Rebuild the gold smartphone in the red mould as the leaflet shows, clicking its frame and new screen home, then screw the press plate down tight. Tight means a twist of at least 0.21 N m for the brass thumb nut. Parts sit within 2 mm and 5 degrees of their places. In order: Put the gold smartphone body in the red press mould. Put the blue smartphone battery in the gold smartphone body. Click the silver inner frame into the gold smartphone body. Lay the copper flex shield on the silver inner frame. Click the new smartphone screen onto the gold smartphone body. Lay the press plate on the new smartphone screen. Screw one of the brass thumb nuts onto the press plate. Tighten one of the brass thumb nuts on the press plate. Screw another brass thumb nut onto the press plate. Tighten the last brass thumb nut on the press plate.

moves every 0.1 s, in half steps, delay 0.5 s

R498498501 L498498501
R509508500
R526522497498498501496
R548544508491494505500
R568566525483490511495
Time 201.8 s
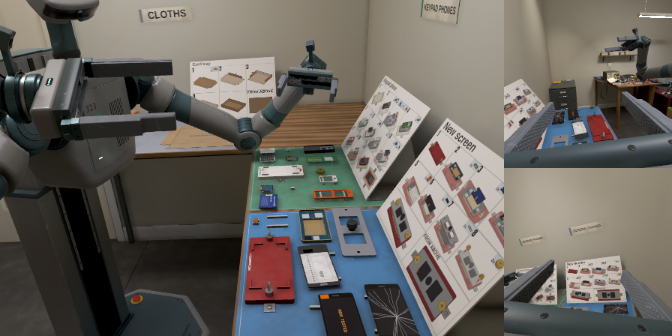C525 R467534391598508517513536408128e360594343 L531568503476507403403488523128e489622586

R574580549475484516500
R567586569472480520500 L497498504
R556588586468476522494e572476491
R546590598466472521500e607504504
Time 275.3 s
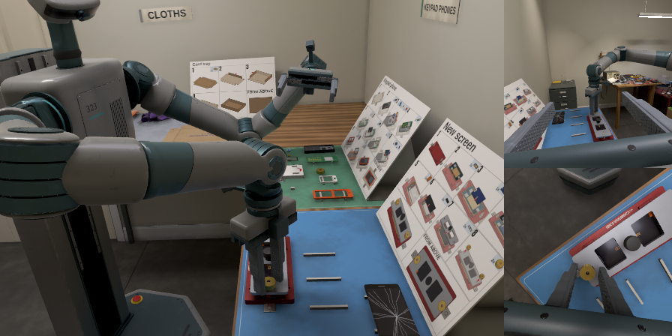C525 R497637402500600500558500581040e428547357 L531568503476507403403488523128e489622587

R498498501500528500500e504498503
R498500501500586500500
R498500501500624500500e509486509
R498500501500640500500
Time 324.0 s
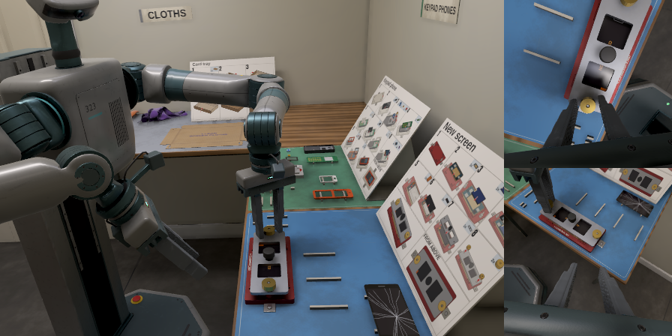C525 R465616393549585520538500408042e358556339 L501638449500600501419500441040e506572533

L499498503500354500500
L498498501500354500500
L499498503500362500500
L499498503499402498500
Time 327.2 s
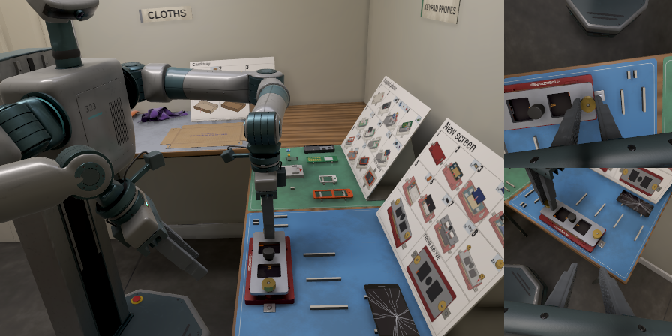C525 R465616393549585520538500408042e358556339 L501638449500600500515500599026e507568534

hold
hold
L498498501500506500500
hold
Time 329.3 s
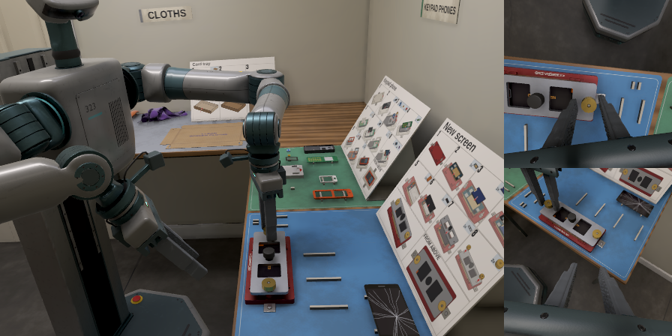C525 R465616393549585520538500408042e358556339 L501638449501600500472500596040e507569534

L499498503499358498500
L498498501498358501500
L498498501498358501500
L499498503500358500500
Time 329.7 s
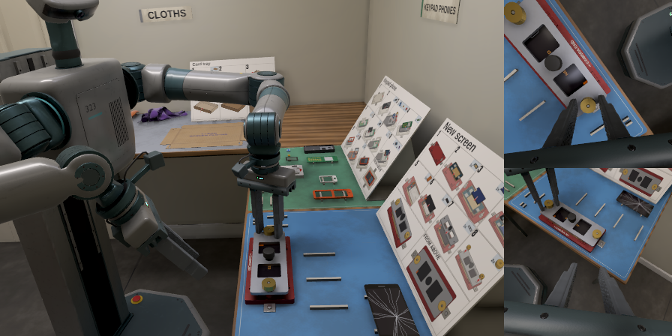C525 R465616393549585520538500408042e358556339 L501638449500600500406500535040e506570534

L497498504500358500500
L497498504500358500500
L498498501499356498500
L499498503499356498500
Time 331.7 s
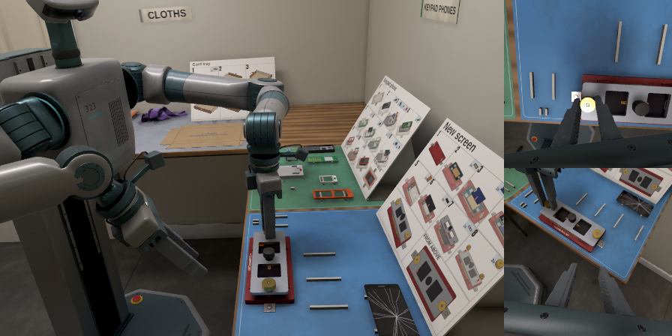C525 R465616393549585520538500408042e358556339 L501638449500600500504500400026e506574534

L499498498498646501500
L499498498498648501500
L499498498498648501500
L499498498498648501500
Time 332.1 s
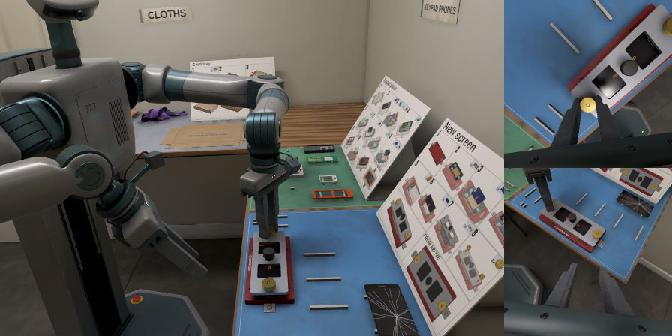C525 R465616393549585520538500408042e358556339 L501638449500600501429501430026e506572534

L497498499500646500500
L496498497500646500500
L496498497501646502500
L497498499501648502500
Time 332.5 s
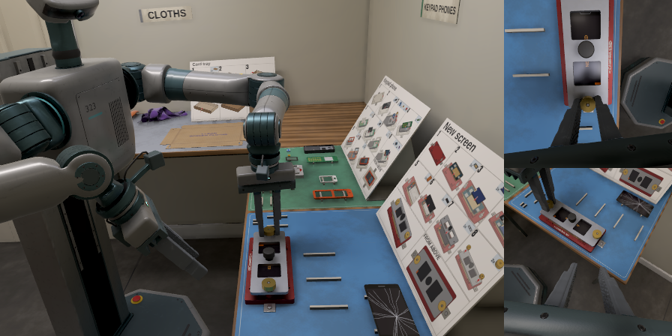C525 R465616393549585520538500408042e358556339 L501638449501600501400500505026e506571534

L497498499501648502500
L496498500500648500500
L496498500500646500500
L496498500500646500500
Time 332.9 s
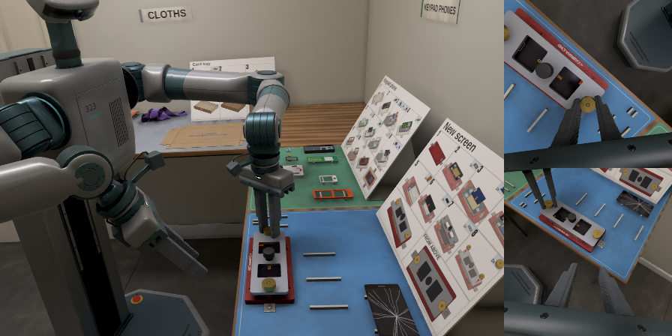C525 R466616393549585520538500408042e358556339 L501638449501600500445500583026e507569534

L496498500500640500500
L496498500500602500500
L498498501500560500500
hold
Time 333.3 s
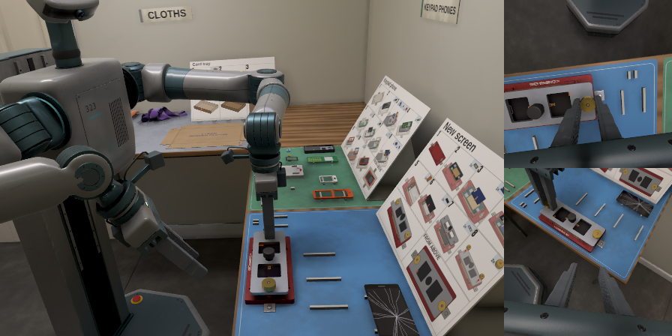C525 R465616393549585520538500408042e358556339 L501638449501600500514500599026e507568534

hold
L496498502
hold
L496498502500510500500
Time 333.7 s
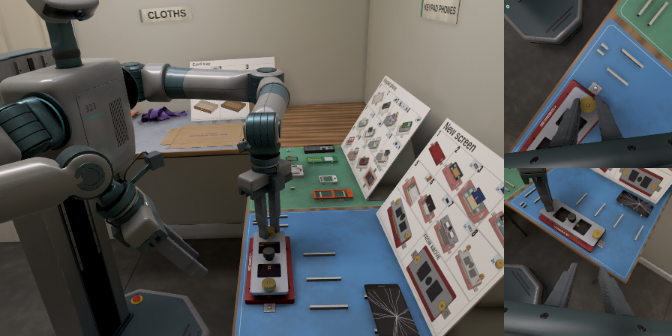C525 R465616393549585520538500408042e358556339 L501638449500600500578500562028e507567534

L496498502500530500500
L496498502500536500500
L498498501500528500500
hold
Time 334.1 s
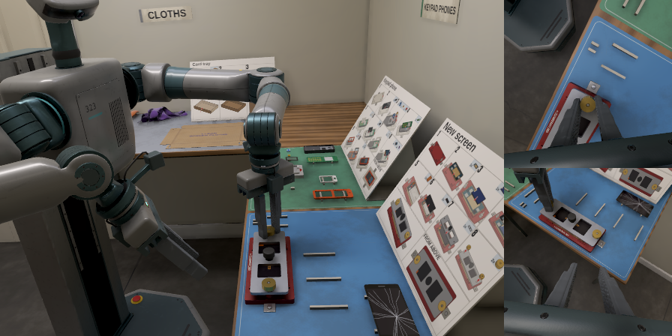C525 R465616393549585520538500408042e358556339 L501638449500600500584500554027e507567534

hold
hold
hold
L496498502500522500500
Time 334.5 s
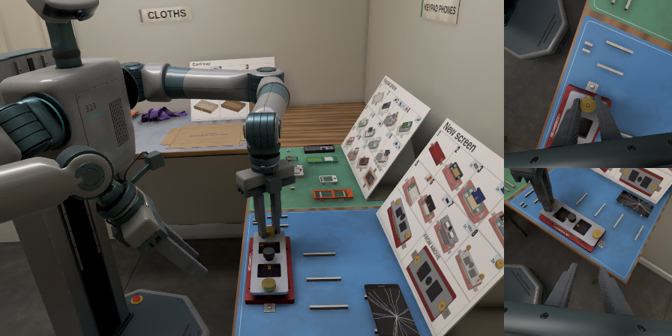C525 R465616393549585520538500408042e358556339 L501638449500600500591500542027e507567534

L496498502500538500500
L496498502500536500500
hold
hold
hold
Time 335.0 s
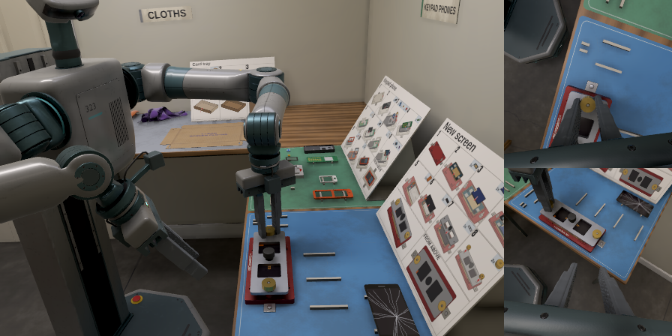C525 R465616393549585520538500408042e358556339 L501638449500600500592500539026e507567534

hold
L498498501500524500500
L498498501500542500500
L498498501500540500500
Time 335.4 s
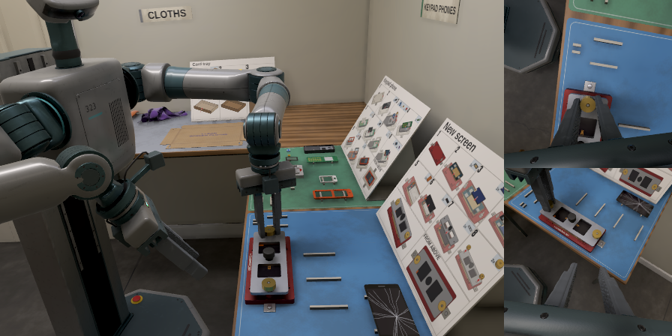C525 R465616393549585520538500408042e358556339 L501638449500600500597499524027e507567534

hold
L497498504500510500500
hold
hold
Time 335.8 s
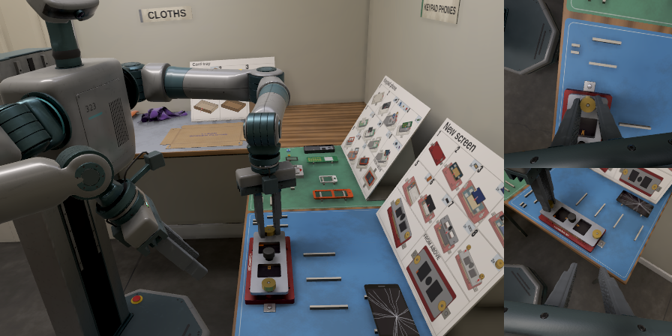C525 R465616393549585520538500408042e358556339 L501638449500600500598499520027e507567534

hold
L497498504500502500515
hold
hold
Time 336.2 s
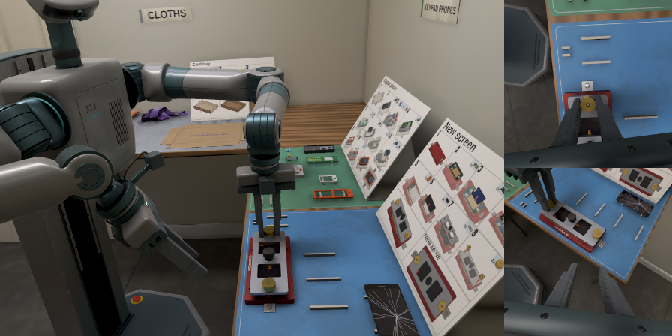C525 R465616393549585520538500408042e358556339 L501638449500600500600500503027e507567534

hold
L501488502498494501500
L498470501497484499500
L499458503495466498500
L497456504491442496500
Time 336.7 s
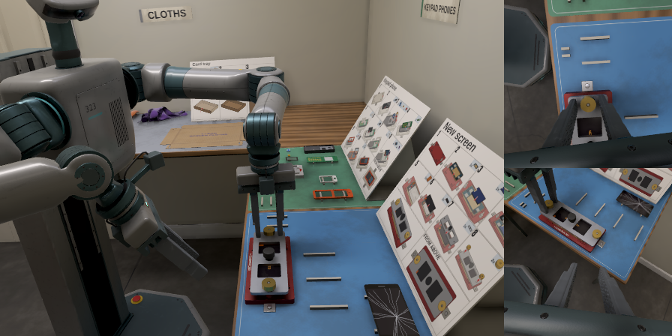C525 R465616393549585520538500408042e358556339 L501638449500600500600500502042e507567534

L496462505488422495500
L494466506486412496500
L492470507486408499500
L491474509484408500500
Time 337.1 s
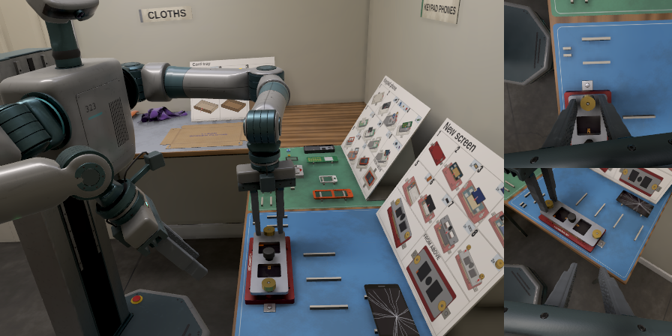C525 R466616393549585520538500408042e358556339 L501636449501600499600500507042e507566534

L490476510482408501500
L490478510481408503500
L488480511480408504500
L489484513479408507500
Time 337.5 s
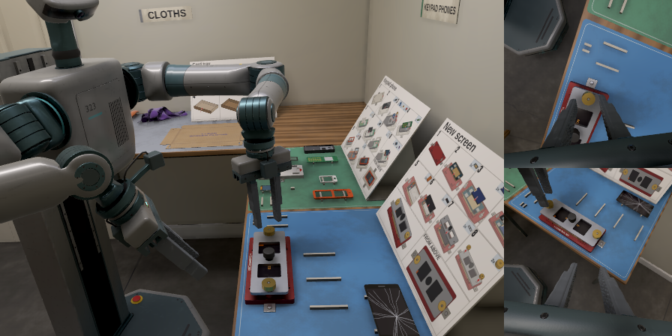C525 R465616393549585520538500408042e358556339 L500630449505600494588499548042e508563537

L486484512479408507500
L487484514477408508500
L485486515476408511500
L485488515474410512500
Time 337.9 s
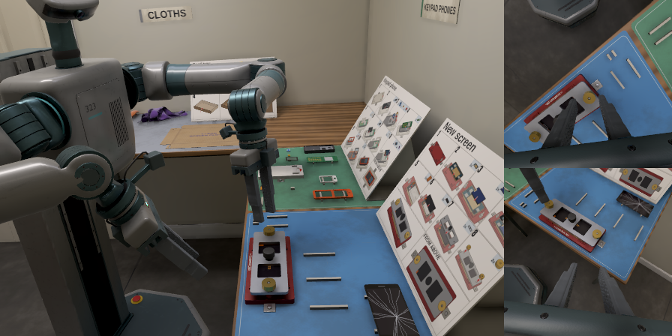C525 R465616393549585520538500408042e358556339 L499626450509599488552506586042e509562542

L485488515474410514500
L483488516474410514500
L483490514472412515500
L484488513470412516500
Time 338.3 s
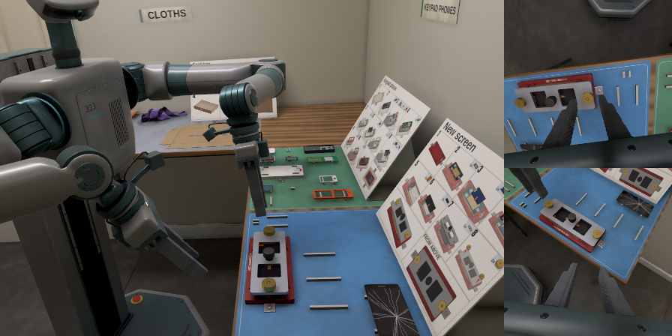C525 R465616393549585520538500408042e358556339 L497624452514597481501519598042e509563546

L483490516469412519500
L483488516468412522500
L483490516468414522500
L483488516467414523500
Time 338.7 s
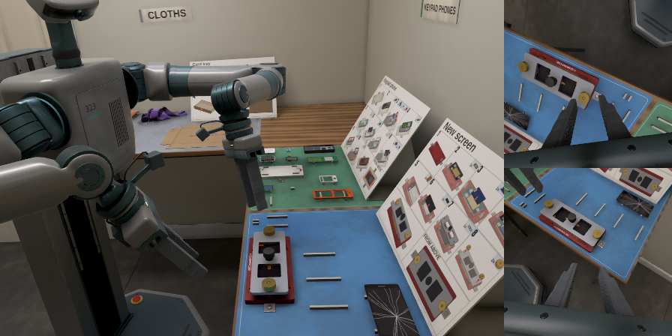C525 R465616393549585520538500408042e358556339 L495622454518595475451531582042e510566551

L482488517466416525500
L482488517466416525500
L481488519465418528500
L481488519463418529500
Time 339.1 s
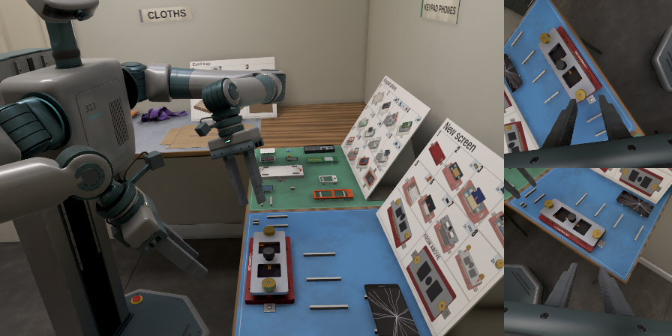C525 R465616393549585520538500408042e358556339 L492620456522592468416534542042e510572554

L477484521465424528500
L472484524469436523500
L476484522477454517500e497514506
L483488516487474509500e500498504
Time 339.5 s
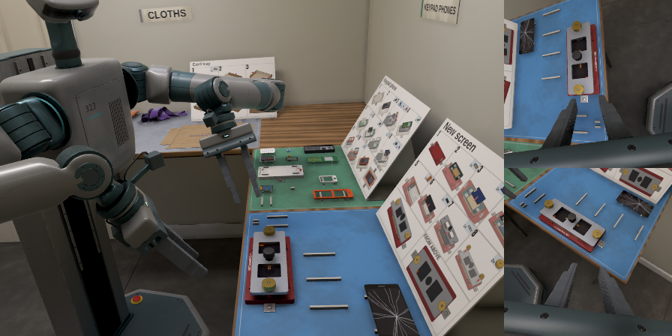C525 R465616393549585520538500408042e358556339 L489619459526589463404525491042e509579557

hold
hold
hold
hold
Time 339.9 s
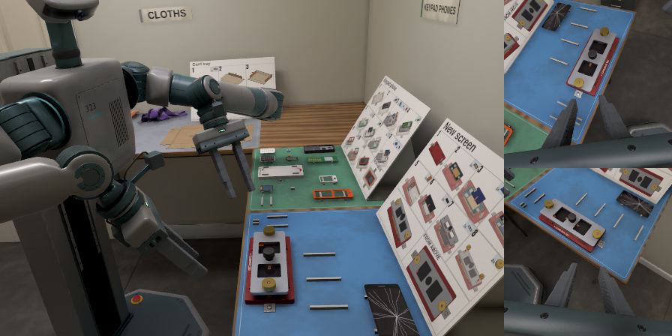C525 R465616393549585520538500408042e358556339 L486616462530586457414505449042e507587558

L499498503500500500500
hold
hold
hold
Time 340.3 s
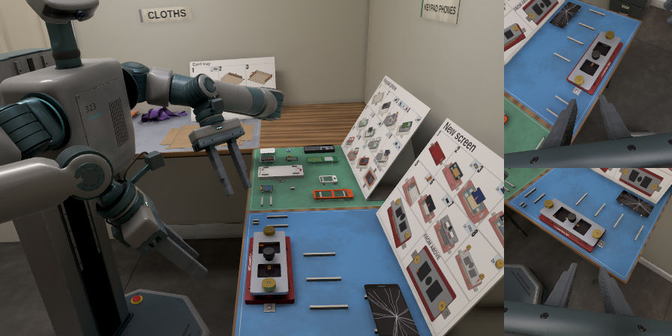C525 R465616393549585520538500408042e358557339 L484615463531585457418500443042e507587559

hold
hold
hold
hold
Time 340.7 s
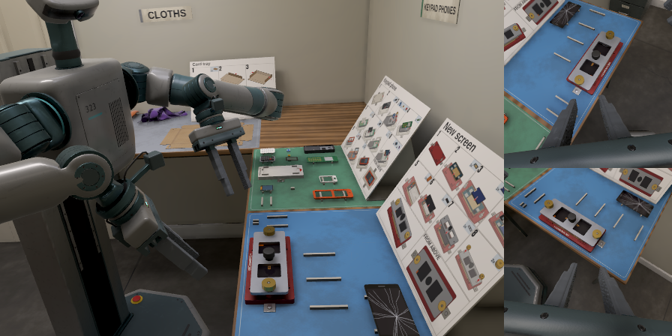C525 R465616393549585520538500408042e358557339 L484615463530585457418500443042e507587559

hold
hold
hold
hold
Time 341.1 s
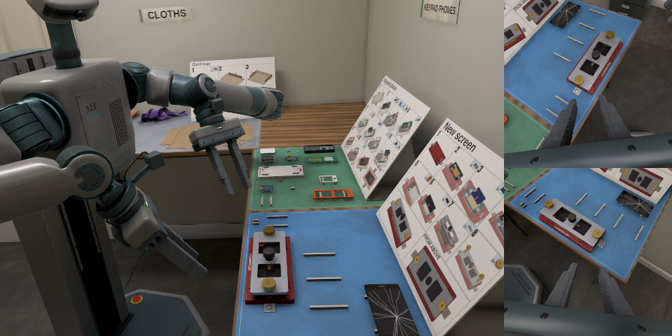C525 R465616393549585520538500408042e358557339 L484615463530585457418500443042e507587559

done
